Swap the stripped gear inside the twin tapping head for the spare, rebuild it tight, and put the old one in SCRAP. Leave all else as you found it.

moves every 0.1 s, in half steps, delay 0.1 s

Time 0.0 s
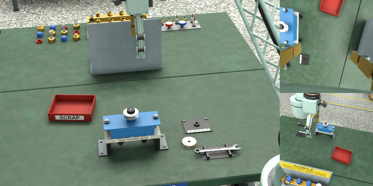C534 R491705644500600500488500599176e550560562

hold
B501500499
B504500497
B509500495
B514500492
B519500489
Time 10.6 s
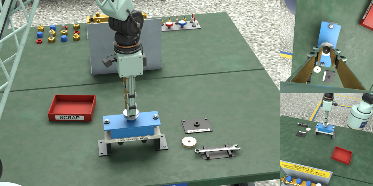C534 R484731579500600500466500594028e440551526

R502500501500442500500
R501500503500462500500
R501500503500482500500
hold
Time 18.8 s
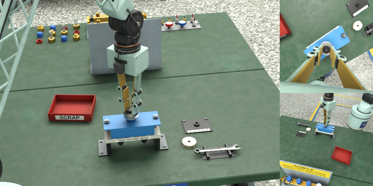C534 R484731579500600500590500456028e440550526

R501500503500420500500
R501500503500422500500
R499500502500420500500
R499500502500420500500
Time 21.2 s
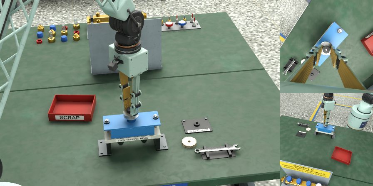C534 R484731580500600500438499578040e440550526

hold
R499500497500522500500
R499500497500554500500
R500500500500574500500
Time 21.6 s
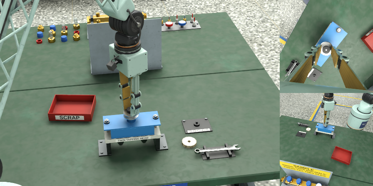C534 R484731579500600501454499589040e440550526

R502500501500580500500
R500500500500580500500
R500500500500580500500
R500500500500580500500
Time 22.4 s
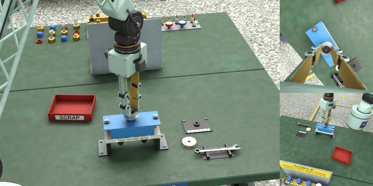C534 R484731580500600500568499573040e440550526

R500500500500578500500
R500500500500580500500
R500500500499580502500
R500500500499580502500
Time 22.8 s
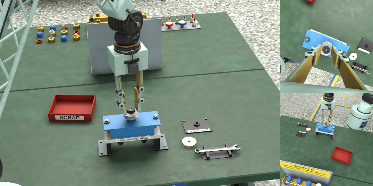C534 R484731580500600500598500522040e440550526

R500500500500580500500
R500500500500580500500
R500500500500578500500
R500500500500580500500
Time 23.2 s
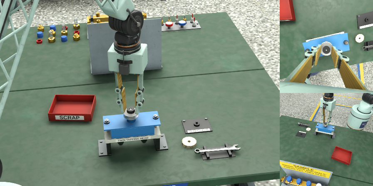C534 R484731580500600500592500462040e440550526

R498500499500580500500
R500500500500578500500
R500500500500578500500
R500500500500580500500
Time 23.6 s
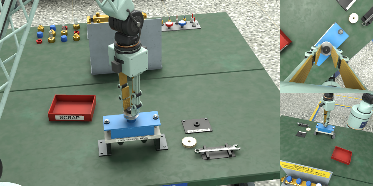C534 R484731580500600500554500416040e440550526

R500500500500580500500
R500500500500580500500
R500500500500580500500
R500500500500580500500
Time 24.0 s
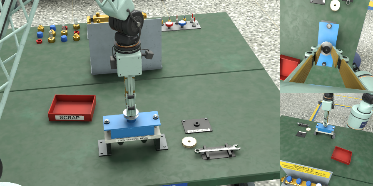C534 R484731579500600500495500400040e440550526

R500500500500578500500
R500500500500578500500
R500500500500580500500
R500500500500580500500
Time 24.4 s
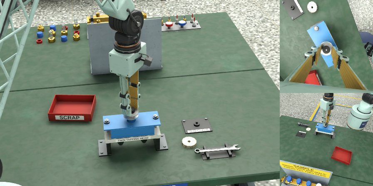C534 R484731580500600500439500421040e440551526

R500500500500580500500
R500500500500580500500
R500500500500580500500
R500500500500578500500
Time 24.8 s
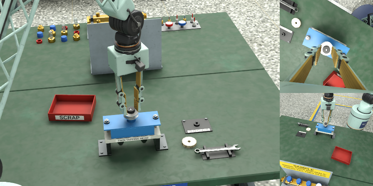C534 R484731579500600500405500470040e440551526

R500500500500580500500
R500500500500578500500
R500500500500564500500
R500500500500546500500
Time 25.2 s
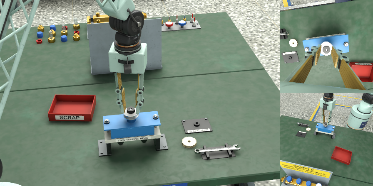C534 R484731579500600500403500526040e440551526

R500500500500526500500
R500500500
hold
R500500500500498500460
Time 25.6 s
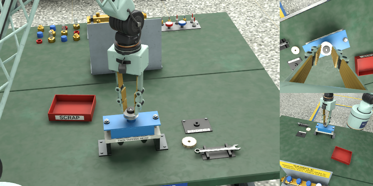C534 R484731580500600500407500537040e440551526

hold
hold
hold
hold
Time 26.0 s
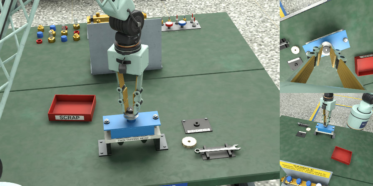C534 R484731579500600500407500537029e440551526

hold
R500500500500498500500
R500500500500474500500
R500500500500440500500
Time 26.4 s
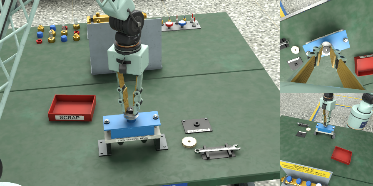C534 R484731579500600500404500529028e440551526

R500500500500424500500
R500500500500422500500
R500500500500420500500
R500500500500420500500
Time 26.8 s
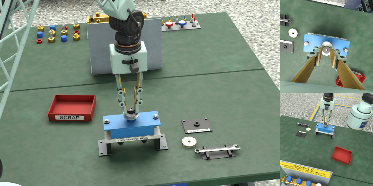C534 R484731579500600500405500470028e440551526

R500500500500420500500
R500500500500420500500
R500500500500420500500
R500500500500420500500
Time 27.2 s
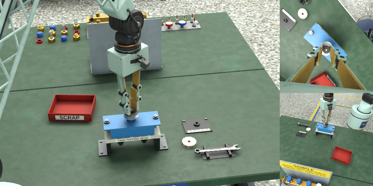C534 R484731579500600500439500421028e440551526

R500500500500420500500
R500500500500420500500
R500500500500420500500
R500500500500422500500
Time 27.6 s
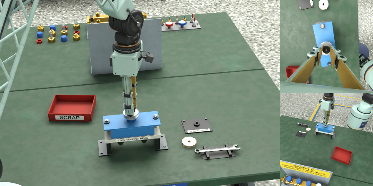C534 R484731579500600500496500400028e440550526

R500500500500422500500
R500500500500420500500
R500500500500420500500
R500500500500420500500
